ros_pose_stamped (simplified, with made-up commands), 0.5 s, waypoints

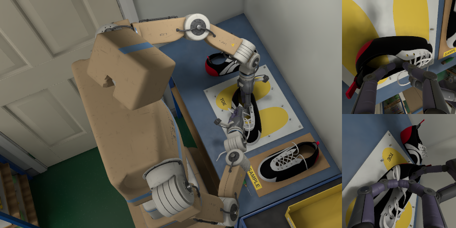R 382 65 71, 36 75 -55, 63 25 74, 0, tips 0 -8 130, 0 4 131. L 435 82 76, -16 -28 -95, -19 -93 31, 15, tips 0 16 146, 0 -15 146. Base. Camera 51 -580 1660, 5 43 -90, 92 -37 -12
right_pose: {position: {x: 0.3816, y: 0.0648, z: 0.0710}, orientation: {x: -0.393, y: -0.789, z: -0.472, w: 0.008}}
right_gripper: {position: 0.0000}
right_thumb: {thumb_x: 0.0000, thumb_y: -0.0081, thumb_z: 0.1305}
right_index: {index_x: 0.0000, index_y: 0.0035, index_z: 0.1313}
left_pose: {position: {x: 0.4348, y: 0.0824, z: 0.0759}, orientation: {x: 0.980, y: -0.109, z: -0.064, w: 0.153}}
left_gripper: {position: 0.0150}
left_thumb: {thumb_x: 0.0000, thumb_y: 0.0162, thumb_z: 0.1459}
left_index: {index_x: 0.0000, index_y: -0.0153, index_z: 0.1463}
base: {forward: 0.0000, left: 0.0000, turn_left: 0.000}

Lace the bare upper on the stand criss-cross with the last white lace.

right_pose: {position: {x: 0.3817, y: 0.0647, z: 0.0711}, orientation: {x: -0.392, y: -0.789, z: -0.473, w: 0.007}}
right_thumb: {thumb_x: 0.0000, thumb_y: -0.0020, thumb_z: 0.1269}
right_index: {index_x: 0.0000, index_y: -0.0064, index_z: 0.1251}
left_pose: {position: {x: 0.4288, y: 0.0595, z: 0.0686}, orientation: {x: 0.964, y: -0.074, z: -0.089, w: 0.238}}
left_gripper: {position: 0.0157}
left_thumb: {thumb_x: 0.0000, thumb_y: 0.0165, thumb_z: 0.1459}
left_index: {index_x: 0.0000, index_y: -0.0159, index_z: 0.1465}
base: {forward: 0.0001, left: -0.0001, turn_left: 0.000}
